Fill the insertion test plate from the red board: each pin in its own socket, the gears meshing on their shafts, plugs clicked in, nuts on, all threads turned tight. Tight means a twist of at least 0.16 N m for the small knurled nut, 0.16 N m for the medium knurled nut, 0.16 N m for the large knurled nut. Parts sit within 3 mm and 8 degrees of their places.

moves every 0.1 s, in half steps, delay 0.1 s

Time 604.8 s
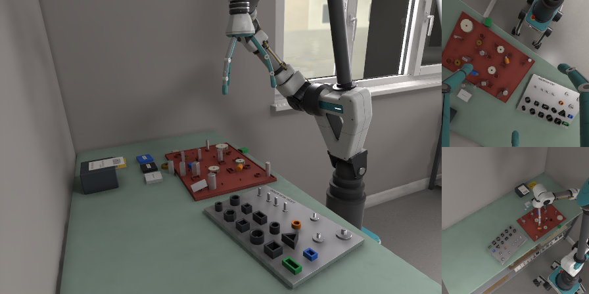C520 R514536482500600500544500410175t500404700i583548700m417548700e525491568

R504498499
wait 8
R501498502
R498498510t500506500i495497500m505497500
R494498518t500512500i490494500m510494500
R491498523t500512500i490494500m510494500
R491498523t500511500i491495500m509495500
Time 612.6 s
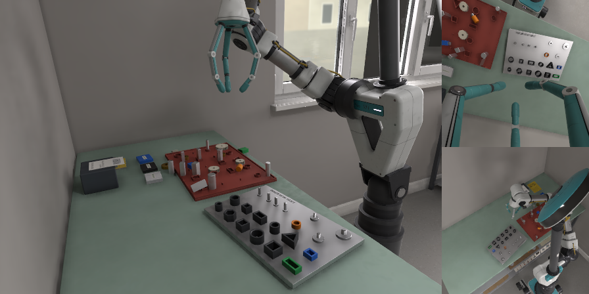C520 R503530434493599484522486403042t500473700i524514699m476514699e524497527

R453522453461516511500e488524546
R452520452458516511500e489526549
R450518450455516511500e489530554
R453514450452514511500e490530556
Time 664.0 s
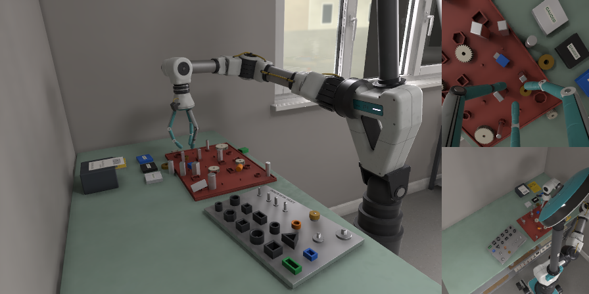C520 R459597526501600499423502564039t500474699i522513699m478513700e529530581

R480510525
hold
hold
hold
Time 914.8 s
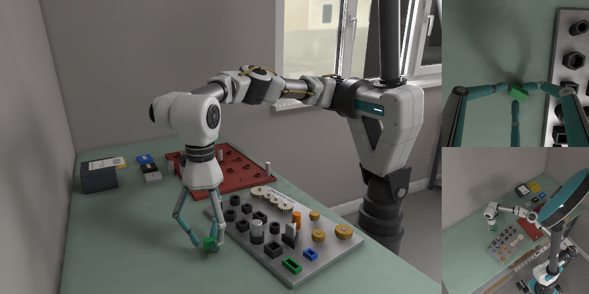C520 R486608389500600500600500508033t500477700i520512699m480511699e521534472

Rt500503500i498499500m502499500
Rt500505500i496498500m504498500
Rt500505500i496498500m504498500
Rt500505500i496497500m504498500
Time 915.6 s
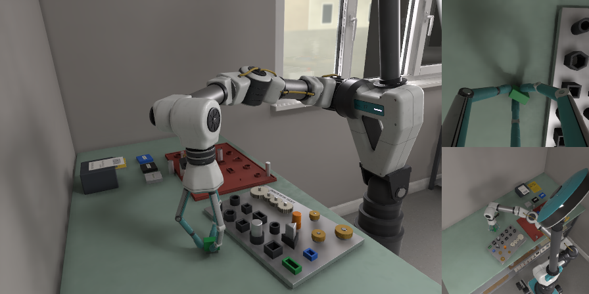C520 R486609389500600500600500508019t500485700i514508700m486508700e521534472

Rt500507497i492495496m508495496
Ri492496497m508496497
hold
hold
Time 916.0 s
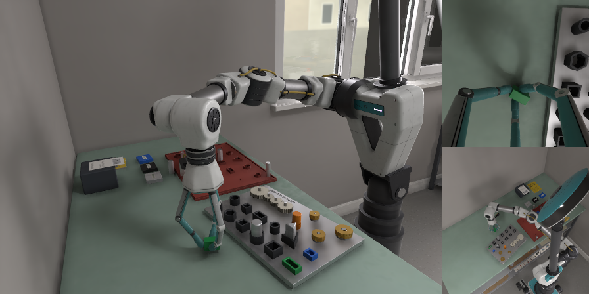C520 R486609389500600500600500508016t500486699i513507699m487507699e521534472

R503476500t500505499
R510452498500504500500
R536428487500524500500
R568422475500546500500
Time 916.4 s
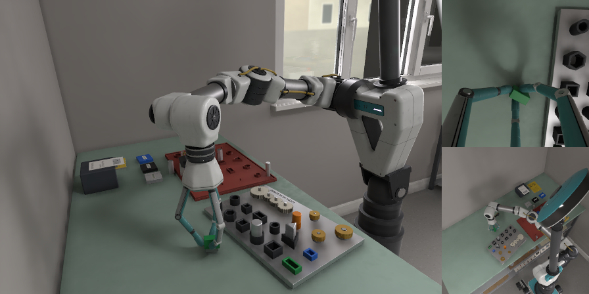C520 R486606389500600500600500508016t500487699i513508699m487508699e521533472

R604440461500572500500
R626464452499588501500
R639484447500598500500
R643494445499602499500e536470468
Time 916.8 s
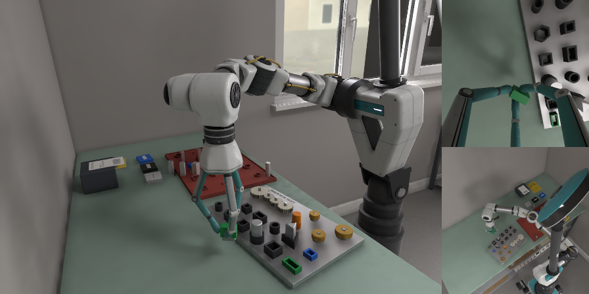C520 R498597384499600500597501477016t500487699i513508699m487508699e525526470

R641498447499600499500
R632502451499594499500
R603514463499572499500
R568526475499550499500
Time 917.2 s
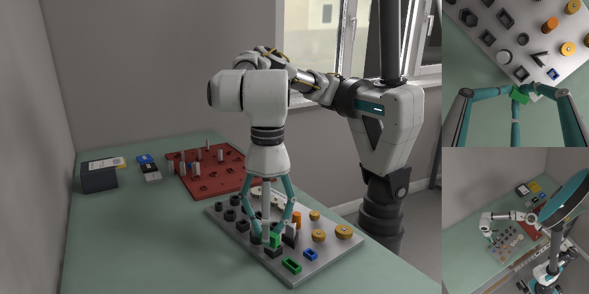C520 R520596375499600499572500431016t500487699i513508699m487508699e531521465

R536526487
hold
R508506500499504499500
hold
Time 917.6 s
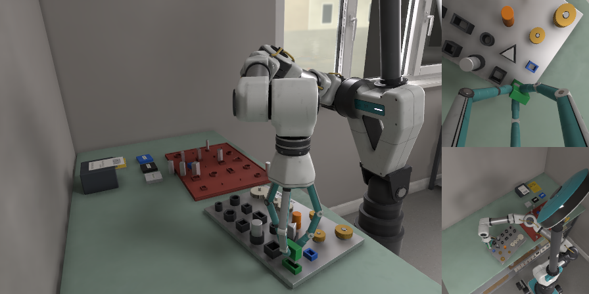C520 R528600372499600499556500417016t500487699i513508699m487508699e533521462

R501498501
hold
hold
R501500501501502499500
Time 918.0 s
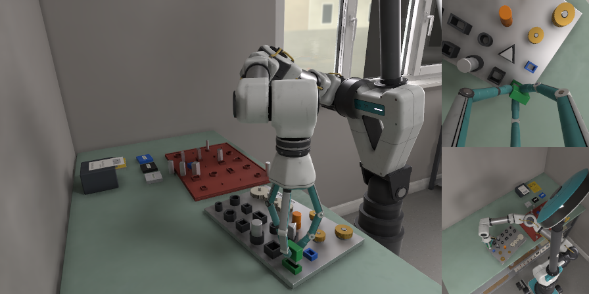C520 R528600372499600498555499417016t500487699i513508699m487508699e532521463

R501502501m508497497
R499504501503502497500
R499504501503502497500
R499506501
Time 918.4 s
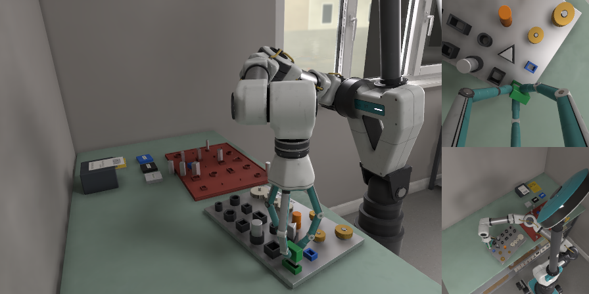C520 R528601372500600499555499416016t500487699i513508699m488508699e532522462

R501508501501502499500
R503510500
R503512500
hold
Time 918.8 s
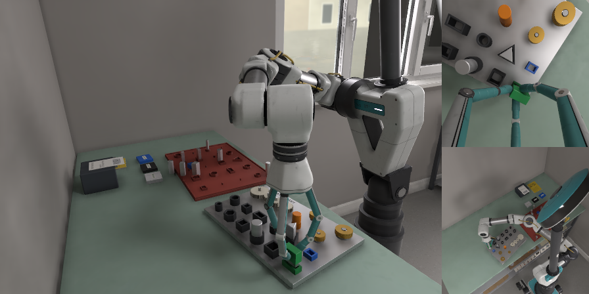C520 R528602372501600500554499416016t500487699i513508699m488508699e532523462

hold
hold
hold
Rt500512496i482491493m515491494
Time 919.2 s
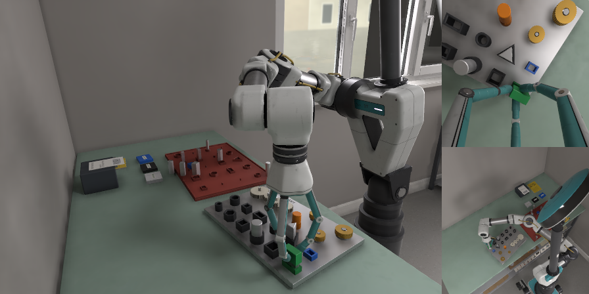C520 R528603372501600500554499416016t500487699i514507699m488508699e532523462

R501502501t500521491i470484486m527484487
R501504501t500528487i463480480m535480481
R503506500t500527488
R503510500m535481482
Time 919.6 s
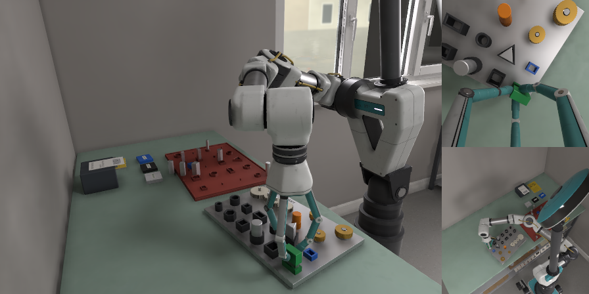C520 R528603372502600500554499416013t500489698i512507698m489507698e532523462

R503512500t500525490
R503516500i463481481
R503518497
R504518498
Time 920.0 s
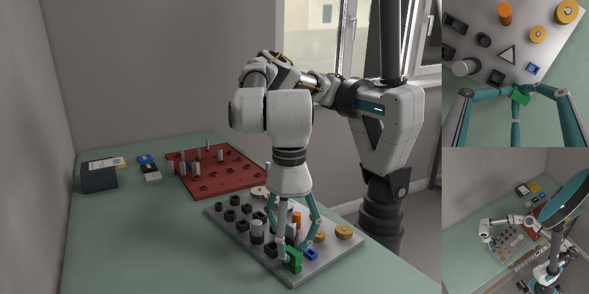C520 R528605372502600500554499416012t500489698i512506698m489507698e532524462

R503520497
R503522497
R503522497
hold
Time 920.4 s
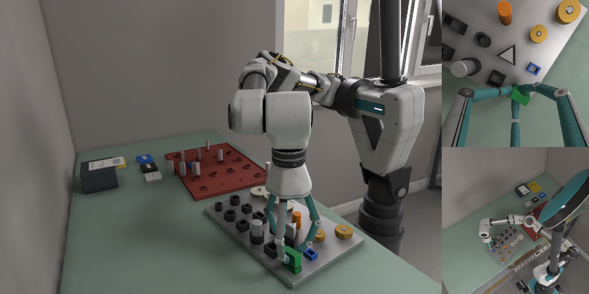C520 R528606372502600499554499416012t500489698i512506698m489507697e532525462

R504510498
R504504498i463483481m535482482
R504500498
R504498498
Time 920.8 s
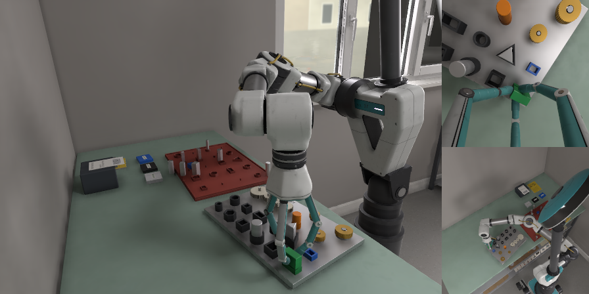C520 R528606372502600500554499416012t500489698i512506698m489507698e532525462

hold
hold
R503498500
R503496500
hold
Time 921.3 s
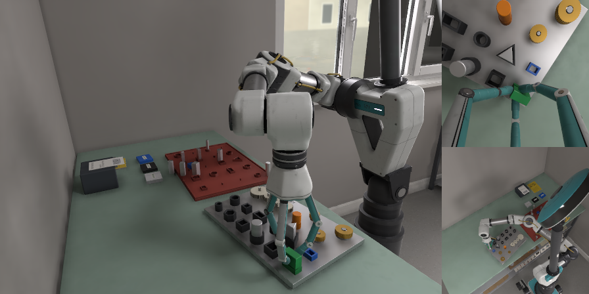C520 R528606372501600500554499416012t500489698i512506698m489507698e532525462

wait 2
Rt500513495i480491492m519491492
Rt500501500i500500501m500500501
Rt500499500i501500500m499500500
Rt500499500i501500500m499500500
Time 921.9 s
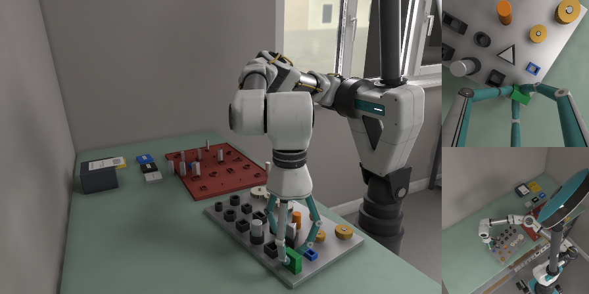C520 R528605372501600500554499416016t500488698i514507699m487508699e532524462

Rt500499499i501501499m499500499
Rt500499499m499501499
hold
Rt500499500
R503486500m501500500
R501464501
R491440519499504499500t500494501i504502500m497502501
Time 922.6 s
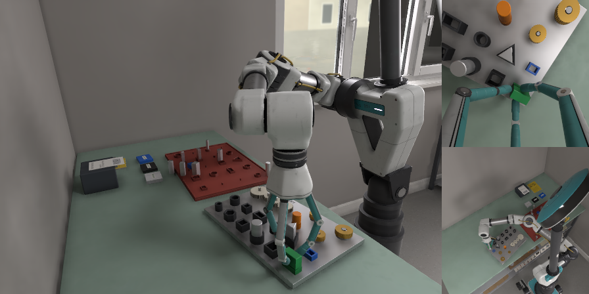C520 R528604372501600500554499416020t500485698i515508698m486509698e532524462

R476424551494510495500t500493501i504503500m495502501
R458432589490518491500t500494501i504502501m495502501
R441454624487524488500t500497501i502501501m497501501
R432476646485528484500
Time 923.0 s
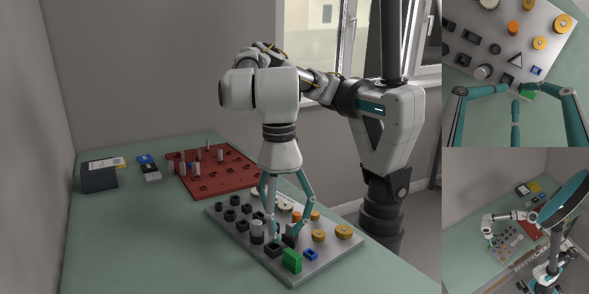C520 R524595380504600496549495413032t500478699i520511699m481511699e528518470

R425490656483530483500
R426496659485530481500
R425498659485530481500e449516690
R427498657486530480500
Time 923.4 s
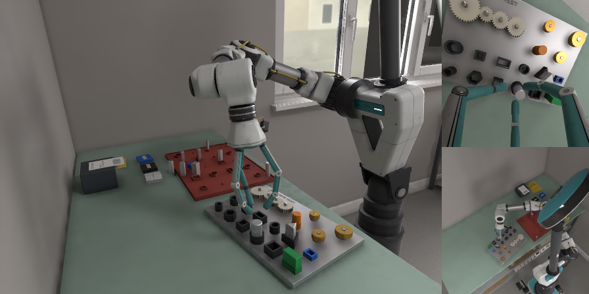C520 R513593403511598486534483407033t500477699i520511699m480511699e516516498

R427500657486530480500
R427500657487530478500
R425502656487530478500
R425500656489530477500
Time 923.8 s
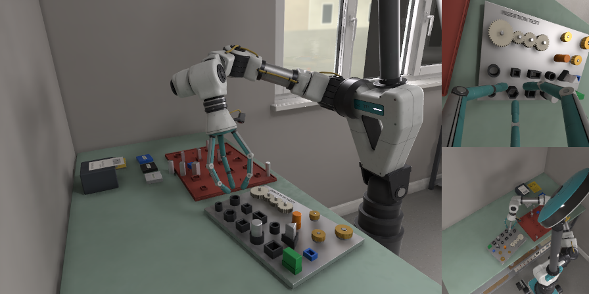C520 R500593430519595474514471405033t500477699i520511699m480511699e511522535

R424500657489528477500
R424500657490528475500
R425502656489528474500
R425502656490528475500e533548607
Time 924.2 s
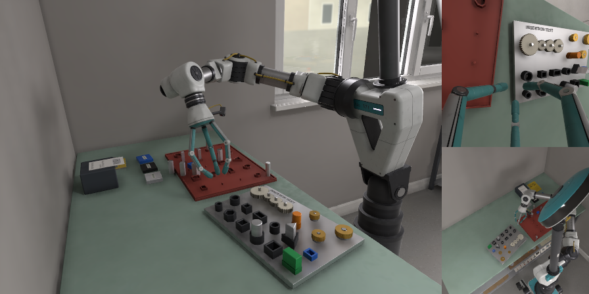C520 R490593451526590466497465406033t500477699i520511699m480511699e514528552

R425502656491528474500e534544592
R425500656491526474500e530540575
R425500656493526472500e526536558
R425502656491524471500
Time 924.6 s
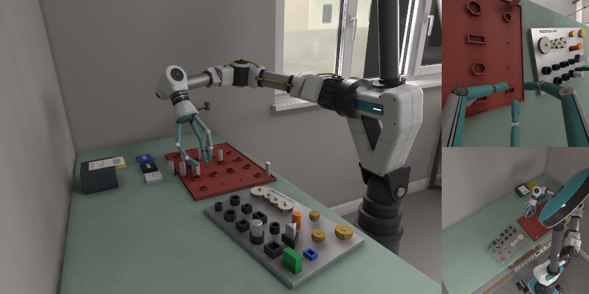C520 R479593475532584456478462410033t500477699i520511699m480511699e519535568

R425502656491524471500
R428502653493524472500
R430504647494522473500
R443512624496518478500
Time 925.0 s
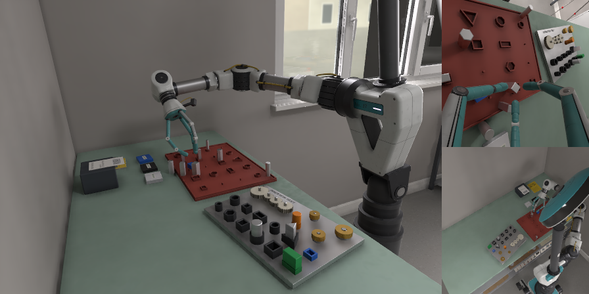C520 R466593501539575447458463417033t500477699i520511699m480511699e522542574

R461524589496512483500
R479528551498508490500
R493520523
R499508507501502499500
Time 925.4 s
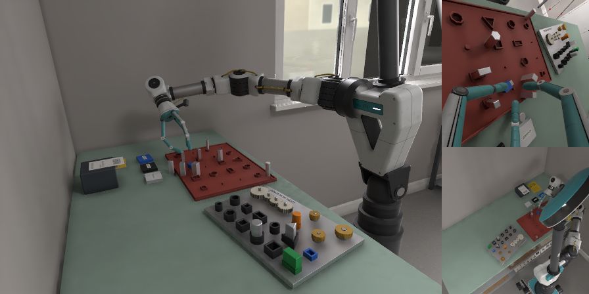C520 R461596512542571443451464420033t500477699i520511699m480511699e520546572

hold
hold
hold
R504498498
hold
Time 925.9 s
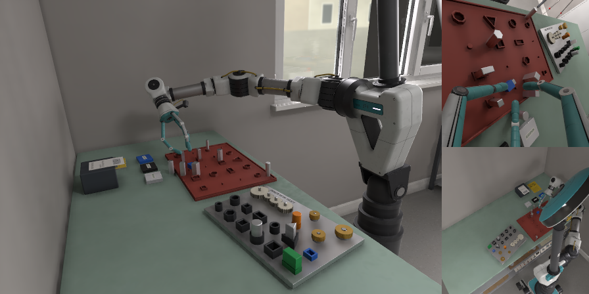C520 R460597513542571443451465420033t500477699i520511699m480511699e520546572

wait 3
R512510489500498500500
R519524479
R524536473500496500500
R524538473
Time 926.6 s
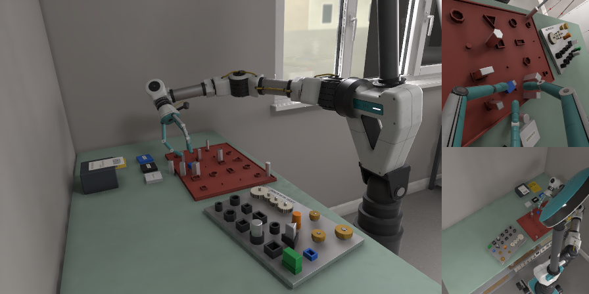C520 R462599511542571443451465420033t500477699i520511699m480511699e520547572

R523536475
R520532480
R515524486
hold
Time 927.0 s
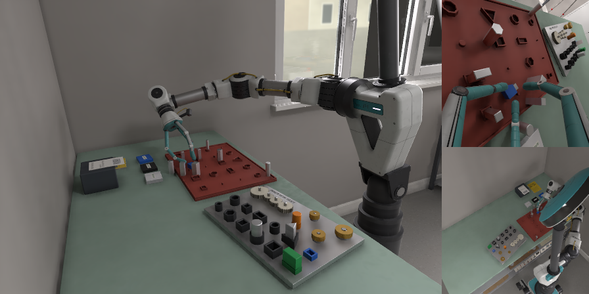C520 R465606508543571444452465419033t500477699i520511699m480511699e521549574

hold
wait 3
R503500497
R503504497
R503508497
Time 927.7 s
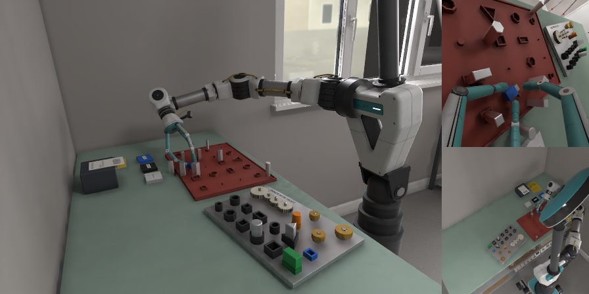C520 R465607507543571444452465419033t500477699i520511699m480511699e521550574

R504510498500500503500
R504510498
R504508498
R504506498
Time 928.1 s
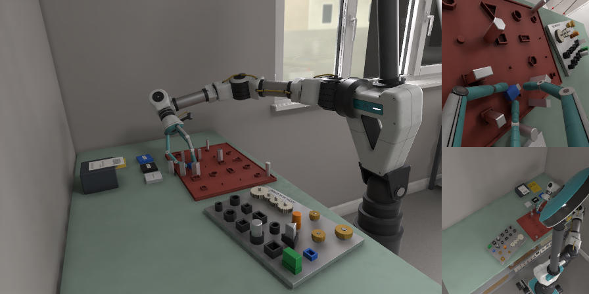C520 R465609507542571444453464419033t500477699i520511699m480511699e521550575

hold
hold
Rt500499500
hold
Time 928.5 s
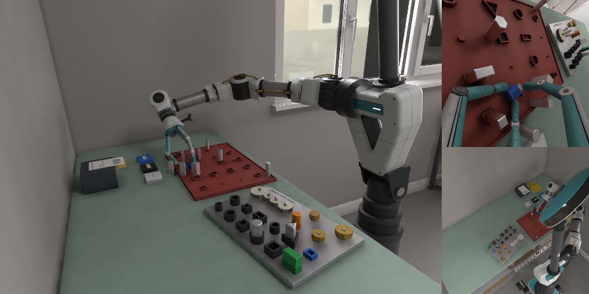C520 R465609507542571444453464419033t500477699i520511699m480511699e521551575

hold
Rt500504500i496498500m504498500
hold
Rt500504500i496498500m504498500
R504498498t500504500i496498500m504498500
Rt500504500i496498500m504497500
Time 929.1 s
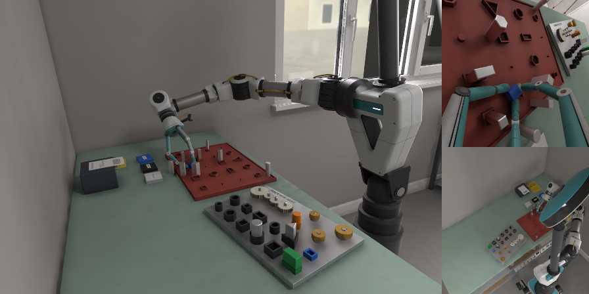C520 R465610507542571444453464419024t500481699i516509699m484510700e521551575

Rt500499500i496498500m500499500
Ri496498500
Ri496498500
Ri496498500
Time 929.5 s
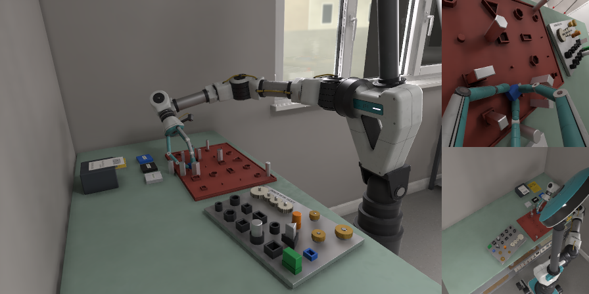C520 R465610507542571444453464419021t500481699i511506699m484510700e521551575

Ri496498500
Rt500502500i498498499m503498499
Rt500504499i495497498m506496498
hold
Rt500504499m506496498
Ri494497498
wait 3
R503476497t500506498i491495496m508495497e495490493
R505448494m509494497e498478496
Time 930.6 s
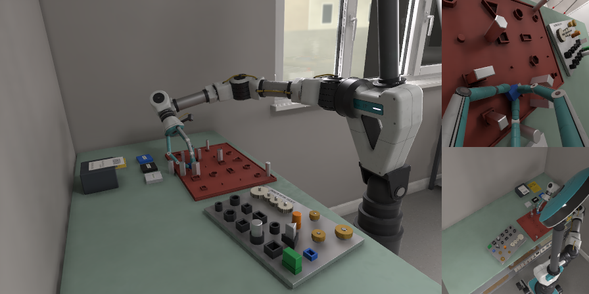C520 R465610507542571444453464419018t500482699i509505700m485509699e521551575

R516412479498496509500t500506498i493496497m509494497e509460508
R530386457497492516500i496497499m509493497e519454517
R554394425495486530500t500506498i496498499
R575418392494480543500
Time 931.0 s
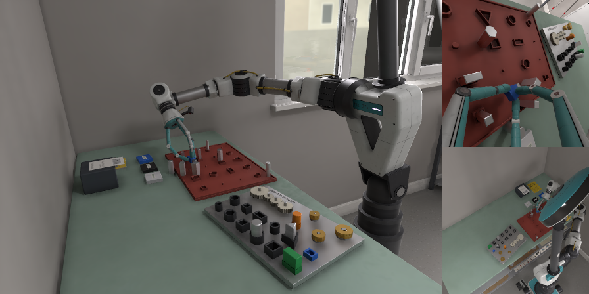C520 R466600505541572444455462419014t500483699i506503698m486509699e523545576

R590450369494474551500
R598472357495470557500t500507498i495497498m509492496
R601484351495468557500t500508498i493497498m510491496e507474504
R603490351496466558500t500509497i492496497m511490495
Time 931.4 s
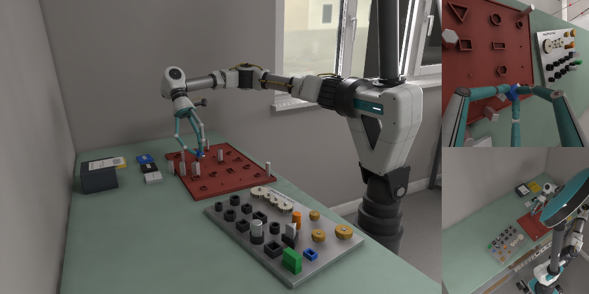C520 R477590487529579447476452416014t500483699i506503698m487509699e527540581

R603492351498466557500t500510497i492496497m512490495
R603494351499466558500
R603494351500464557500m512489495
R603494351503464556500t500508498i494497498m510490496
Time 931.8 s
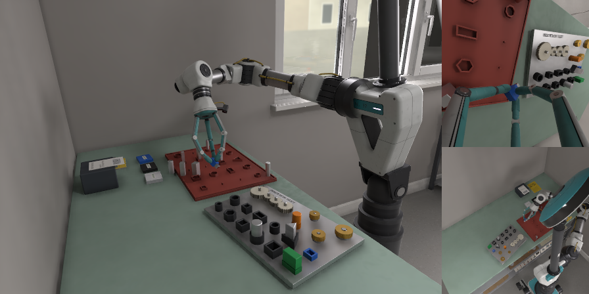C520 R491590464512586450507449414013t500483698i505503698m486509699e526535578

R603496351507464555500t500507498i495498498m509490496e461426396
R603496351509464556500t500506499i497499499m508491497
R603496351510464555500
R603496351513464554500t500507498i496498499m509491496
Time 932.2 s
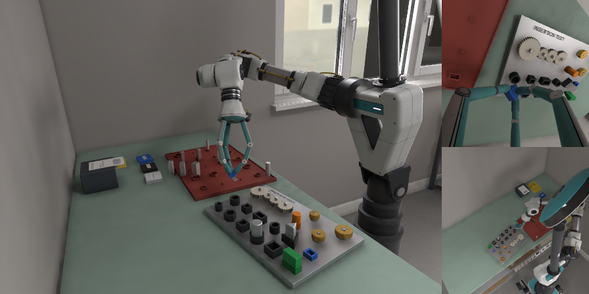C520 R505590441495589454537459417014t500482699i505503698m486508699e519524562

R603498351516464554500i497499499m508491496e497400305
R603498348517464553500e518400291
R605498350519464554500e541406279
R603500351520464553500e562418277
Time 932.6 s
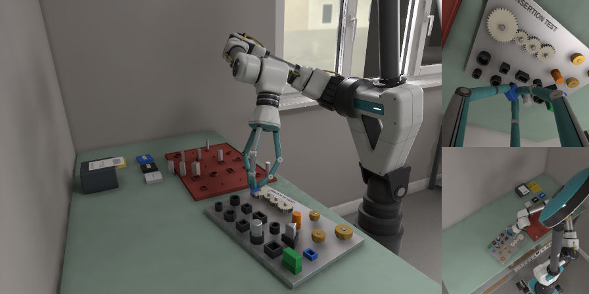C520 R519590418478588459562480424014t500482699i505503699m486508699e517508533

R603500351523464553500e582434276
R601504354524466551500e598452282
R593522366525468547500t500509497i496497498m511490495e603476297
R583542383521474540500t500510497i494496498m512489495
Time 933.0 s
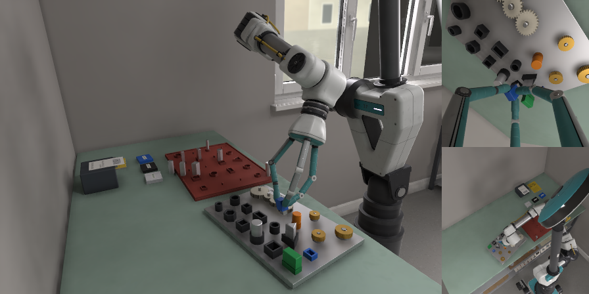C520 R533590395461585464577509437014t500483699i505503699m486508699e528496497

R558556420514482529500t500509497i496497498m511490495
R534558453t500507498i499499500m509491496
R514544481503494508500
hold
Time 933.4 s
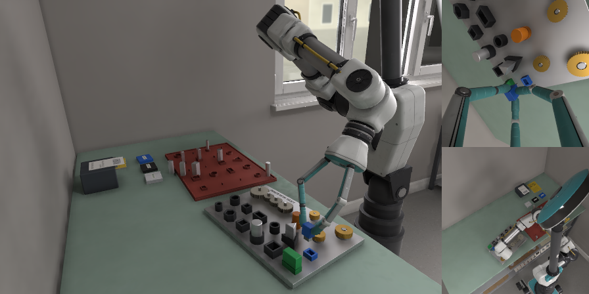C520 R542597380450580468580529448014t500483699i505503699m486508699e541496473

R504508498i498499499
hold
hold
hold
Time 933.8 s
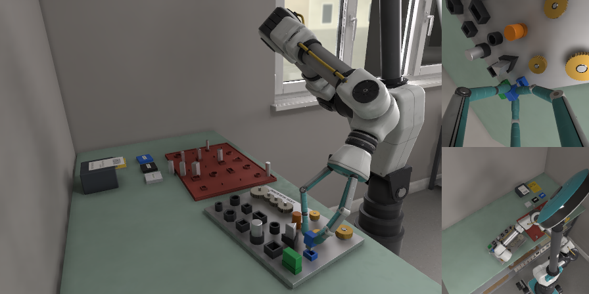C520 R543600379450580467581530449014t500483699i506503699m486508699e542497471

hold
R501498501
R500498503
hold
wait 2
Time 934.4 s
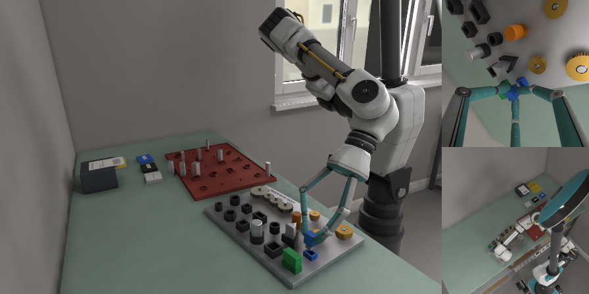C520 R543600380450580467581530449014t500483699i506503699m486508699e542497471

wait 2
R501500499501500499500
hold
R501500499501502496500
R501500499501502496500
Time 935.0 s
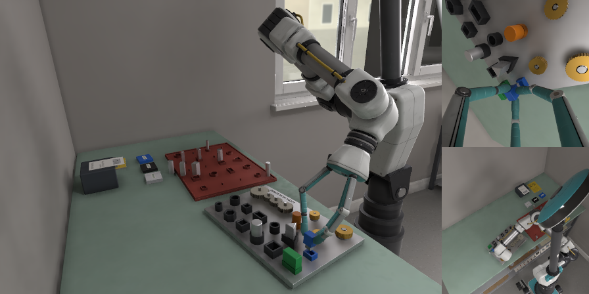C520 R542600380450580468581530449014t500483699i506503699m486508699e541498471

R501500499503502494500
hold
R503500500503500497500
R503500500503500497500
